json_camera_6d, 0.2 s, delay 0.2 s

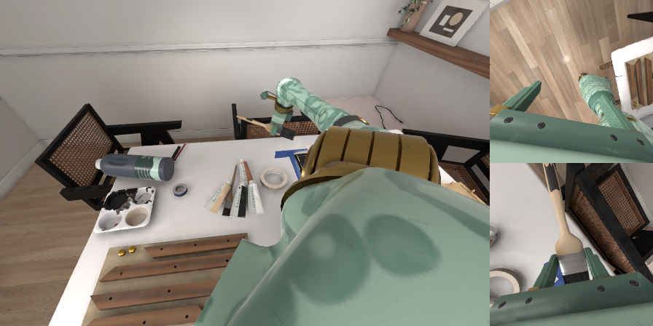R 130 -153 860, -11 47 88, 35 -81 48, 50. L -482 350 -91, 0 70 71, 47 -63 62, 110. Base. Head -62 45. Camera 1363, 0 -70 -71
{"right": {"position": [0.130, -0.153, 0.860], "rotation": [-0.931, -0.357, 0.077, 0.349, -0.807, 0.475], "gripper": 0.050}, "left": {"position": [-0.482, 0.350, -0.091], "rotation": [-0.881, -0.338, 0.333, 0.474, -0.626, 0.619], "gripper": 0.110}, "base": [0.000, 0.000, 0.000], "head": [-1.077, 0.792]}

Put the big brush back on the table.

{"right": {"position": [0.101, -0.123, 0.885], "rotation": [-0.996, -0.084, -0.004, 0.069, -0.841, 0.536], "gripper": 0.040}, "left": {"position": [-0.482, 0.350, -0.091], "rotation": [-0.881, -0.337, 0.333, 0.474, -0.626, 0.619], "gripper": 0.110}, "base": [0.000, 0.000, 0.000], "head": [-1.076, 0.792]}
